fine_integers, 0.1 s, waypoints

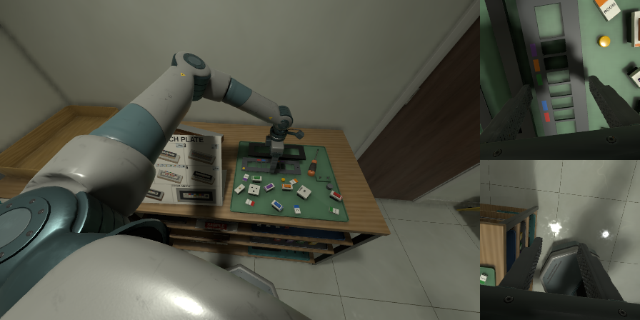R 404 -501 243, -1 0 -100, -94 -34 0, 55. L 647 128 44, 0 0 -100, -93 -37 0, 89. Base. Head 27 50. Camera 124 33 669, 57 29 -77, 45 -89 0
40400,-50077,24331,25705,-18023,-78,5475,64720,12811,4353,-25999,17578,-6,8852,0,0,0,4713,8712

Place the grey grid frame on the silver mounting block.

40412,-50073,24331,25798,-17973,24,5475,64805,12873,2365,-25914,17756,44,8852,16,45,-6,4584,8655
